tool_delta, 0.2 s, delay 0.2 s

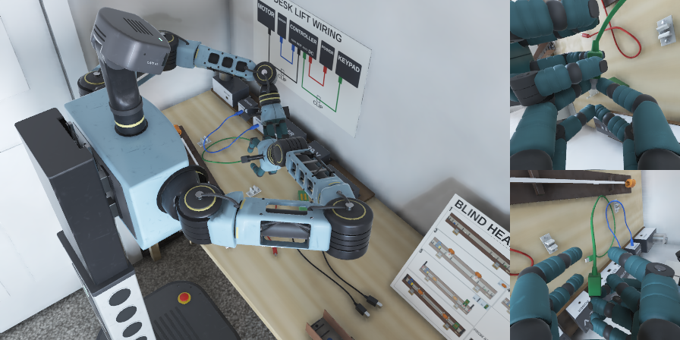R 8 976 989, -35 70 63, -17 -71 69, 28, tips 19 -22 131, 19 22 131, -19 22 131, -19 -22 131. L 65 977 1012, 17 67 -72, -14 74 66, 1, tips 18 7 130, 19 -10 131, -19 -5 130, -19 5 130. Base. Camera 1142, 0 72 69, 100 0 0

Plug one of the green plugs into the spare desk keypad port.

R500500500500500500484t500508500i500491500m500491500r500510500 L500500500500500500499t500479488i500536475m500530476r500470476 B500500500
